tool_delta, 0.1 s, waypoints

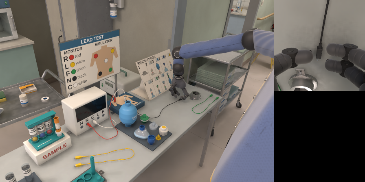R 335 830 1348, 17 97 14, -67 1 75, 20, tips 0 -22 158, 15 21 160, -15 21 160. Base. Camera 862, 1 50 86, 100 -2 0

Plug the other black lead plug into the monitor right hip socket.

R500499522500500501496t500501501i500499501m500499501 B500500500
